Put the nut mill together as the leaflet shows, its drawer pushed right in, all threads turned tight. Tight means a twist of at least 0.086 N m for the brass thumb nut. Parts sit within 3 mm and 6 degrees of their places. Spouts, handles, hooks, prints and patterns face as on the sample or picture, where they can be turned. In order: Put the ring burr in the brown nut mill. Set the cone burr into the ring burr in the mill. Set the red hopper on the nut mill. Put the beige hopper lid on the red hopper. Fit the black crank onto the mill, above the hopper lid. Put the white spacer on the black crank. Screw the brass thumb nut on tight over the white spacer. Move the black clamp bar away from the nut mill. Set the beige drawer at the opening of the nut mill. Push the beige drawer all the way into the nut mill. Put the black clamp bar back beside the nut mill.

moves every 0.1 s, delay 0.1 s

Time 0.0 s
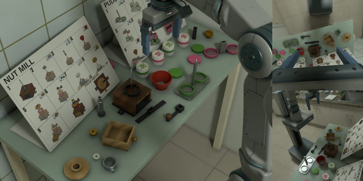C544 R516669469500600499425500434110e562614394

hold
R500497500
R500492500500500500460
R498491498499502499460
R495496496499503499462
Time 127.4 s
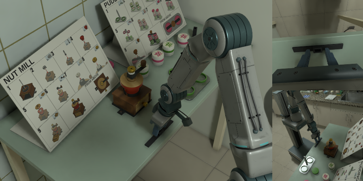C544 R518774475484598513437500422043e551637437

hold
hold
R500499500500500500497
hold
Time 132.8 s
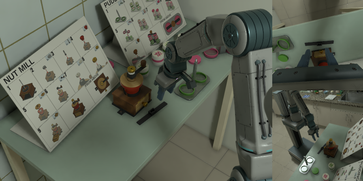C544 R523743492486598514428500431043e561626425

hold
hold
hold
hold
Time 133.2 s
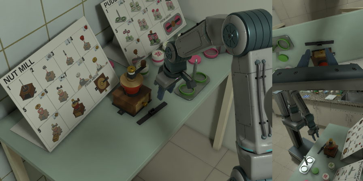C544 R523743492486598514428499431043e561626425

hold
hold
hold
hold
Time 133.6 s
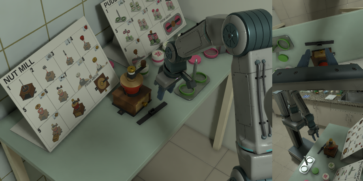C544 R523743492486598514428500431043e561626425

done
